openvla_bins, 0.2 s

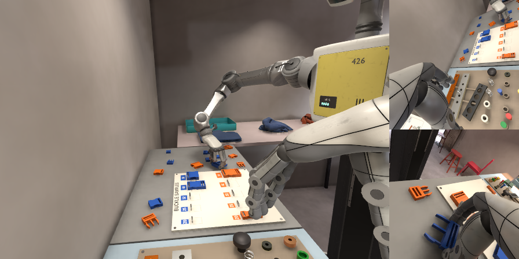R 112 170 998, 4 97 24, 52 18 -83, 53, tips 13 14 134, 26 82 135, 7 83 135, -11 44 70. L 139 103 226, 4 97 23, 74 13 -66, 104, tips 9 10 133, 25 -112 135, 6 -113 135, -11 -113 131. Base. Camera 1224, -4 -97 -23

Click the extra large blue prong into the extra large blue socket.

127 117 125 128 125 127 90 130 140 122 128 121 126 128 121 125 128 128 127 128 128 128 128 128 128 255 128 128 128 128 128 128 128 128 128 128 128 128 128 128 128
